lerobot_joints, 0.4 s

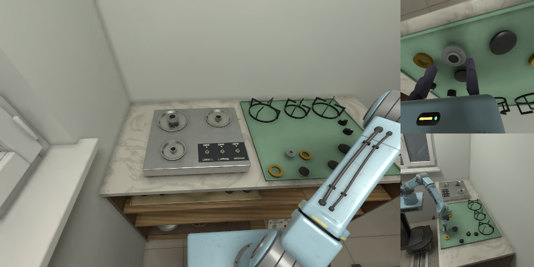R joints 48 52 -11 77 -6 61 -78, 421 -502 923, -1 0 -100, 0 100 0, 61. Torso joints 554. Base. Camera 20 180 1542, 68 -4 -73, -5 -100 0
{"j1.pos": 48.4, "j2.pos": 52.2, "j3.pos": -10.6, "j4.pos": 76.7, "j5.pos": -6.3, "j6.pos": 61.4, "j7.pos": -77.6, "grip.pos": 85, "t1.pos": 554.3, "forward.pos": 0.0, "left.pos": 0.0, "turn_left.pos": 0.0}

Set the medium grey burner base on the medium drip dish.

{"j1.pos": 48.8, "j2.pos": 55.4, "j3.pos": -9.9, "j4.pos": 77.2, "j5.pos": -4.7, "j6.pos": 56.9, "j7.pos": -76.4, "grip.pos": 29, "t1.pos": 554.4, "forward.pos": 0.0, "left.pos": -0.1, "turn_left.pos": 0.0}
